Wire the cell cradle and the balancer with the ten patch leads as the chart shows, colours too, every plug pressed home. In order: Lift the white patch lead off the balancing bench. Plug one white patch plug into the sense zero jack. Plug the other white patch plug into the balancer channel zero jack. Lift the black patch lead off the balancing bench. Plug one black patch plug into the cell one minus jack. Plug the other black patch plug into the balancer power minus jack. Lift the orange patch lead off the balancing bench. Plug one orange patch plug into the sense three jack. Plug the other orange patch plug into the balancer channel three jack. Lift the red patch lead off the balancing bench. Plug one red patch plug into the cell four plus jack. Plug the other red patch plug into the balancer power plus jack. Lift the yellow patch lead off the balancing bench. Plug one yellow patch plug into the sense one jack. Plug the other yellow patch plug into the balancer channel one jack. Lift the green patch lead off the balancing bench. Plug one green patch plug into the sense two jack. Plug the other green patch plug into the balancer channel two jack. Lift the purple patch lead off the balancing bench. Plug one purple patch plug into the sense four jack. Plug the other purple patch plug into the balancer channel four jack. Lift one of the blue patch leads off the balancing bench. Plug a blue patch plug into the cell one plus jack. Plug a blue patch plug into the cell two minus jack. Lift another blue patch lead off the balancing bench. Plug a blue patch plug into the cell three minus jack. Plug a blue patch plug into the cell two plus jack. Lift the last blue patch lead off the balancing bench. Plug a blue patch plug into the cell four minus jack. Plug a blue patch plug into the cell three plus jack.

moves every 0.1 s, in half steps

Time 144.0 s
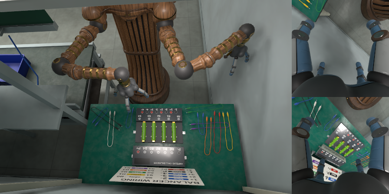C566 R443773369500600500599500489195t500390679i609500679m500609679r391500679e344718400 L617778430500600500401500511195t500610679i610500679m500390679r390500679e527719382

R497498504 L498498502
Ri503500499r497500499
Ri513500494r487500494
Ri523500489r477500489
Ri526500486r474500486
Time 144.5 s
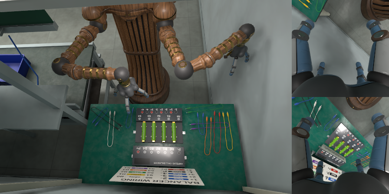C566 R443773370500600500599500489195t500390679i626500672m500609679r374500672e344718400 L617778430500600500401500511195t500610679i610500679m500390679r390500679e526719382

Ri522500486r478500486
Ri515500489r485500489
hold
Ri504500496r496500496
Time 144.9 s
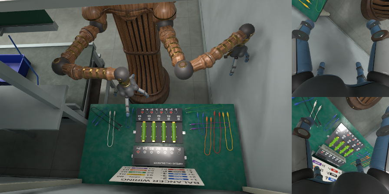C566 R443773370500600500599500489195t500390679i644500659m500609679r356500659e344718400 L617778430500600500401500511195t500610679i610500679m500390679r390500679e526719382

Ri502500498r498500498
Ri503500497r497500497e505518495
Re508544489
Ri504500496r496500496e512562486
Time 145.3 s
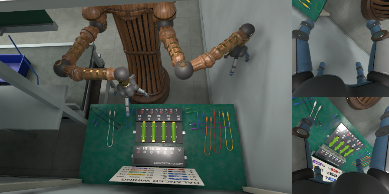C566 R442773370500600500599500490195t500390679i643500660m500609679r357500660e344722400 L617778430500600500401500510195t500610679i610500679m500390679r390500679e526719382

Re516562486
Re518556488
Re522556489
Re522558489
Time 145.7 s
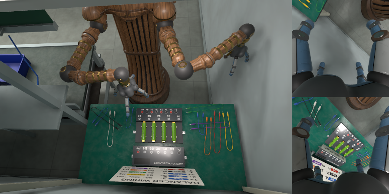C566 R442773369500600500599500489195t500390679i643500660m500609679r357500660e347735397 L617778430500600500401500511195t500610679i610500679m500390679r390500679e526720382

Re525560492
Re525558494 L497498504
hold
Re510514497
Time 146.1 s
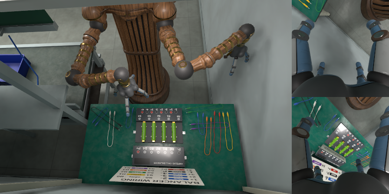C566 R442773369500600500599500489195t500390679i643500660m500609679r357500660e351746396 L617778430500600500401500511195t500610679i610500679m500390679r390500679e527719382

hold
hold
R498496502t500501500i503500497m500499500r497500497e498490500 L487494504t500499500i499500500m500501500r501500500
R498492502t500507500m500494500e496480499 L477490505t500493500i493500500m500507500r507500500
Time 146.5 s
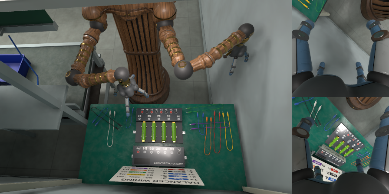C566 R443773369500600500599500489195t500391679i643500661m500609679r357500661e351745396 L615778430500600500401500510195t500609679i609500679m500391679r391500679e526719382

Rt500512500m500488500e498484500 L481492503t500488500i488500500m500512500r512500500
Rt500511500m500489500 Lt500489500i488500500m500512500r512500500
Rt500509500m500489500 Lt500492500i489500500m500511500r511500500
Rt500506500m500489500 Lt500495500i489500500m500511500r511500500
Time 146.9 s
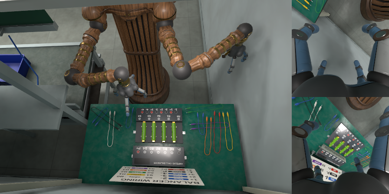C566 R442773369500600500599500489169t500405679i642500661m500594679r358500661e351743396 L614777430500600500401500510170t500595679i594500679m500406679r406500679e524719381

Rt500505500m500489500 Lt500495500i489500500m500511500r511500500
Rt500505500m500489500 Lt500494500i489500500m500511500r511500500
R497496506t500507500m500489500 L495496503t500493500i489500500m500511500r511500500
R495496505t500508500m500489500 L495494505t500492500i489500500m500511500r512500500
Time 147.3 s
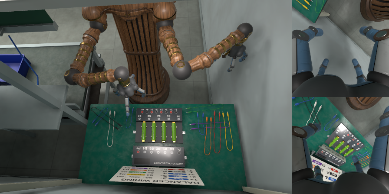C566 R442772370500600500599500489148t500413679i642500661m500580679r358500661e351743396 L614777430500600500401500511148t500588679i580500679m500420679r420500679e524718381

Rt500508500m500489500 Lt500491500i488500500m500512500r512500500
R497498504t500508500m500489500 Lt500491500i488500500m500512500r512500500
Rt500508500m500489500 Lt500491500i488500500m500512500r512500500
Rt500508500m500488500 Lt500491500i488500500m500512500r512500500
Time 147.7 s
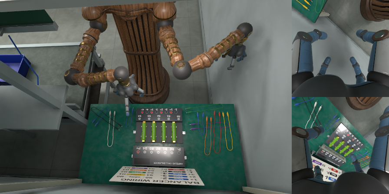C566 R442772370500600500599500489125t500423679i642500661m500567679r358500661e351743396 L614777430500600500401500511123t500576679i566500679m500434679r434500679e524718381

Rt500508500m500488500 Lt500491500i488500500m500512500r512500500
R497496504t500508500m500488500 L498496502t500489500i488500500m500512500r512500500
R497488504t500511500m500487500e502492500 L498488502t500488500i488500500m500512500r512500500e494494499
R498480502t500512500m500487499e502482500 L497480504t500488500i487500500m500513500r513500500e494484499
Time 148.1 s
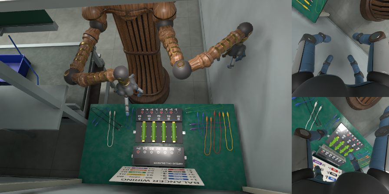C566 R442771370500600500599500489098t500435679i642500661m500552679r358500661e351742396 L614775430500600500401500511095t500562679i552500679m500448679r449500679e524717381

R498474502t500512500m500487494e502474500 L497472504t500488500i487500500m500513500r513500500e496478497
R497466504t500513500m500487489e502470500 L497466504t500487500i487500500m500513500r513500500e496472497
R497460504t500513500m500489487e502464500 L497458504t500487500i487500500m500513500r513500500e496466497
R499454504t500513495m500489489e502458498 L497452504t500487500i488500500m500512500r512500500e496460499
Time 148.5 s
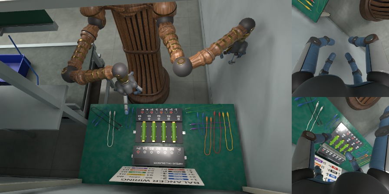C566 R442763370500600500599500489065t500451679i642500661m500536667r358500661e350735396 L614767431500600500401500511063t500546679i536500679m500464679r464500679e524710381

R499448504t500513489m500489494e504456499 L498448502t500487500i494500500m500506500r506500500e496458499
R497448504t500511487m500489498e504456499 L498448502t500487499i495500499m500505499r505500499e496460499
R498456502t500511489m500489499e502460498 L498454502t500498499i495500498m500505498r505500498e496462499
R498464502t500510494m500494500e502464500 L497462504t500494497i487500495m500513495r513500495e496468499
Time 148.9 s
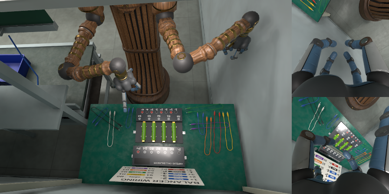C566 R442752370500600500599500489037t500467665i642500661m500523663r358500661e351725396 L614757430500600500401500510045t500535678i529500678m500471678r471500678e524700382

R498468502t500508497m500495499e502470500 L497468504t500489494i479500490m500521490r521500490e496472497
R497464504t500505499m500498500e502468500 L497464504t500481491i473500485m500527485r527500485e496468497
R497454504t500504500e502458500 L498454502t500502503i510500504m500490504r490500504e496462497
R497452504t500504500e502456500 L497452504t500507506e496460499
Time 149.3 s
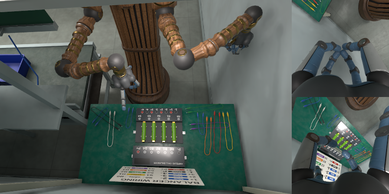C566 R442743370500600500599500489027t500474663i642500661m500521663r358500661e351716396 L614748430500600500401500511023t500525675i517501673m500483673r484501673e524692382

R497458504t500505500e502462500 L497456504e496464499
R497466504t500502499i503500497m500497498r497500497e502468500 L497464504e496468497
R498462502t500504497i500500499m500492495r500500499e502464500 L498462502e496466497
R498456502t500506495i496500503m500489492r504500503e502458500 L498456502t500499500e496460499
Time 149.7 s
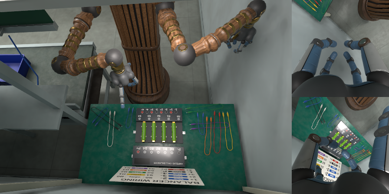C566 R442735370500600500599500489017t500479661i640500663m500516660r360500663e351708396 L614739430500600500401500510041t500531679i530500678m500470678r471500678e524683381

R497458504t500500501i505500495m500501501r495500495e502460500 L497456504t500499500e496462499
R497458504t500501500i506500495m500501501r494500495e502462498 L497456504e496464499
R497462504t500498503i506500495m500508505r494500495e502466498 L497462504e496468497
R497460504i505500496r495500496e502464500 L497462504e496466497
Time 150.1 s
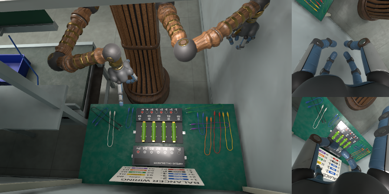C566 R442726370500600500599500489018t500480662i640500663m500517661r360500663e351699396 L614730430500600500401500511040t500530679i530500678m500470678r471500678e524674382

R497454504i505500496r495500496e502458498 L500454502e494462497
R497454504e502456498 L500452502e496460499
R497460504i504500496r496500496e502462498 L497460504e496466499
R497466504e502468498 L497464504e494472497
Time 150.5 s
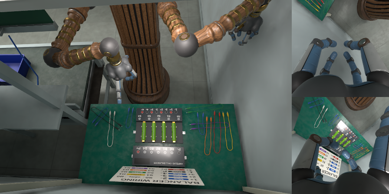C566 R442717370500600500599500489021t500479663i643500660m500520662r357500660e351689396 L614721430500600500401500510040t500530679i530500678m500470678r471500678e524665382

R498464502i504500497r496500497e502468498 L497464504e494470497
R498464502i503500497r497500497e502466498 L497462504e494468497
R497462504i503500497r497500497e502464500 L497462504e494466497
R497458506e502460500 L497456504e494464497
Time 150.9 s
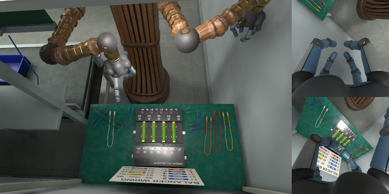C566 R442708370500600500599500489021t500479663i645500658m500520662r355500658e351681396 L614713430500600500401500511040t500530679i530500678m500470678r471500678e524656382

R497454504e502458498 L497454504e494460499
R497462504e502464498 L497462504e494468499
R497468504e502472498 L497468504e494476497
R498472502e502474500 L498470502e494476497
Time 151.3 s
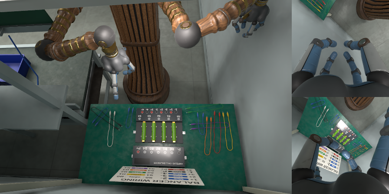C566 R442700370500600500599500489021t500479663i646500658m500520662r354500658e351673396 L614705430500600500401500511040t500530679i530500678m500470678r471500678e524648382

R497478504e500474500 L498476502e494476497
R497486504e500484500 L497486504e494486497
R497492504 L497492504
L497496504
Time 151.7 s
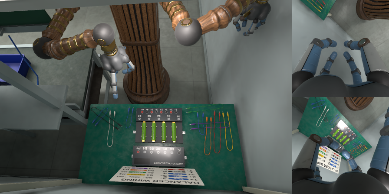C566 R442698370500600500599500489021t500479663i646500658m500520662r354500658e350669396 L614703430500600500401500510040t500530679i530500678m500470678r471500678e524644381

hold
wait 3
R500498502
R500498500498504498500
R503498496497506495500e506514499
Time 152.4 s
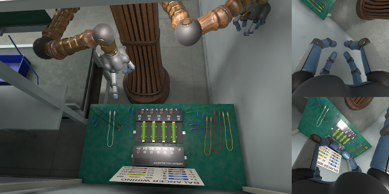C566 R443698369500600500599500488021t500479663i646500658m500520662r354500658e350669396 L614703430500600500401500511040t500530679i530500678m500470678r471500678e524644382

R505498495497508493500
R507498491497510492500e508524499
R508498489495512491500e510530499
R508498487496514489500e506530501
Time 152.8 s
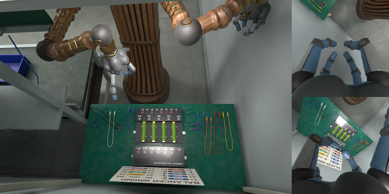C566 R445698366506600497598494481021t500479663i646500658m500520662r354500658e352675396 L614703430500600500401500511040t500530679i530500678m500470678r471500678e524644381

R509500483496518487500e508532501
R509500479496520487500e506538503
R507498477496522485500e510542503
R506498475494526483500e509548505
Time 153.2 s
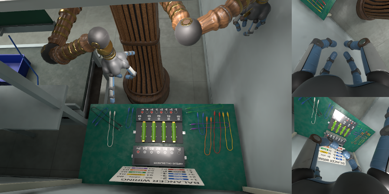C566 R448698361515599493593483466021t500479663i646500658m500520662r354500658e353683397 L614703430500600500401500511040t500530679i530500678m500470678r471500678e524644381

R504502472494528483500e513550506
R503504468497530481500e513552508
R501504466499532480500e515556510
R497504463499536480500e514558512
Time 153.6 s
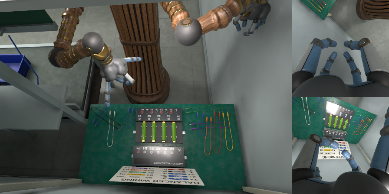C566 R449699353527595486579470446021t500479663i646500658m500520662r354500658e355694399 L614703430500600500401500511040t500530679i530500678m500470678r471500678e524644381

R492508460499538480500e514560516
R486512459501540478500e514562518
R480516459501542478500e515566522
R474522458503544478500e517566525
